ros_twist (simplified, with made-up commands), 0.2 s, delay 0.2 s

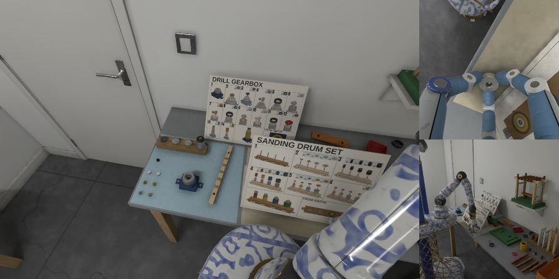R 291 -250 17, 0 0 -100, 100 4 0, 20, tips 0 -19 146, 16 10 146, -15 8 146. Base. Camera 14 166 781, 61 13 -78, 20 -98 0

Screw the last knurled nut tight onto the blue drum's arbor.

twist: {linear: {x: 0.004, y: 0.003, z: 0.188}, angular: {x: 0.00, y: -0.01, z: 0.17}}
gripper: {position: 0.006}
thumb: {thumb_x: 0.000, thumb_y: 0.000, thumb_z: 0.000}
index: {index_x: -0.003, index_y: -0.002, index_z: -0.005}
middle: {middle_x: 0.000, middle_y: 0.000, middle_z: 0.000}
cmd_vel: {linear: {x: 0.000, y: 0.000}, angular: {z: 0.00}}
